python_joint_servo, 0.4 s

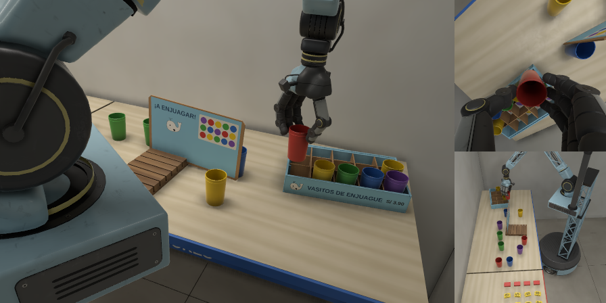R joints 4 41 24 103 -24 41 -55, 702 162 200, -1 0 -100, 3 100 0, 51, tips 0 -36 175, 30 32 177, 0 39 178, -30 32 177. Torso joints 628. Base. Camera 47 -386 584, 53 70 -49, 82 -58 5
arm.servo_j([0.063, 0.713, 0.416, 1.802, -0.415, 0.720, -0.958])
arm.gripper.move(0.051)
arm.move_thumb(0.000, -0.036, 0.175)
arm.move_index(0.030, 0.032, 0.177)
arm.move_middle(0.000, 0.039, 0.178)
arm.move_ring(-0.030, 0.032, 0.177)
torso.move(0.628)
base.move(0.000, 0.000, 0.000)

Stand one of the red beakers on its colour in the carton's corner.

arm.servo_j([0.056, 0.760, 0.421, 1.720, -0.428, 0.752, -0.927])
arm.gripper.move(0.037)
arm.move_thumb(0.000, -0.031, 0.174)
arm.move_middle(0.000, 0.030, 0.177)
arm.move_ring(-0.030, 0.031, 0.177)
